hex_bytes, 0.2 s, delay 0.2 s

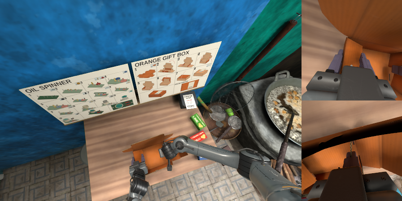R 96 947 53, 0 100 4, 97 -1 25, 3. L -80 929 12, -11 77 62, 94 -12 31, 50. Base. Head -12 66. Camera 1843, 0 91 41, 100 0 0

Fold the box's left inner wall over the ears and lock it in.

80A8137DA81A8077C6CC78358047E17DA6F17C1674800800800800800
